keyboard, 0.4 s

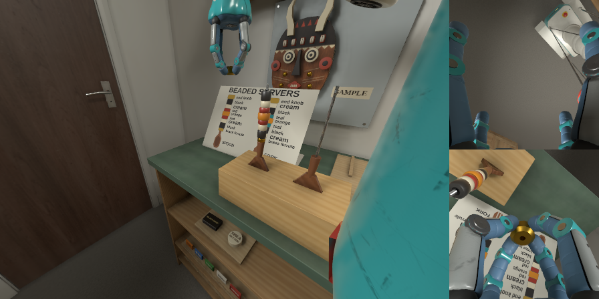R 12 -17 376, 1 100 0, -64 1 77, 18, tips 0 -17 123, 15 0 124, 0 14 123, -16 0 123. L -390 -170 37, 0 100 0, 66 0 75, 126, tips 0 73 123, 73 0 123, 0 -73 123, -73 0 123. Base. Head -49 26. Camera 1103, 0 44 90, 100 0 0

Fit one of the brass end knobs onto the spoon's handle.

R> d38 r10 s18 q16 x15 index 0 -1 1 ring 0 -1 1
